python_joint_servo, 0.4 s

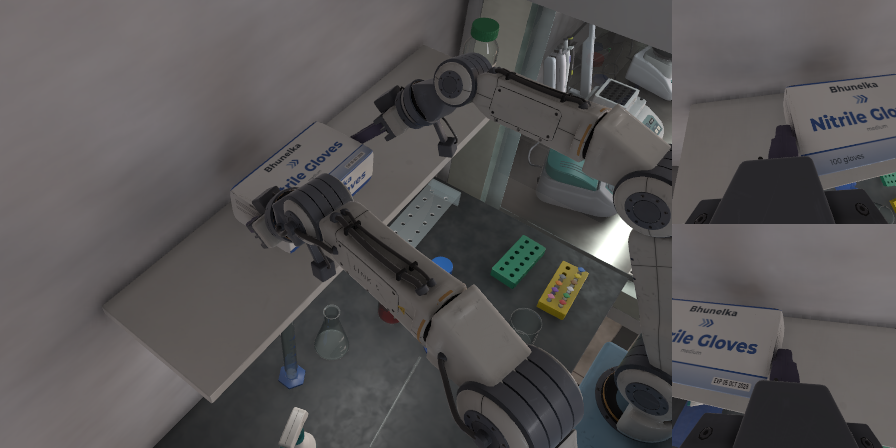R joints 4 16 78 17 46 -14, 858 -174 107, 66 16 -74, 10 -99 -12, 0. L joints -11 18 75 2 44 6, 860 60 107, 66 -16 -74, -11 -99 12, 0. Torso joints 976. Camera 392 461 819, 40 -51 -76, -78 -62 0
right.servo_j([0.066, 0.283, 1.359, 0.289, 0.801, -0.248])
right.gripper.move(0.000)
left.servo_j([-0.201, 0.315, 1.309, 0.040, 0.777, 0.113])
left.gripper.move(0.000)
torso.move(0.976)

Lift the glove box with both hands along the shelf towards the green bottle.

right.servo_j([0.296, 0.398, 1.261, 0.487, 0.872, -0.555])
left.servo_j([-0.414, 0.476, 1.136, -0.140, 0.790, 0.398])
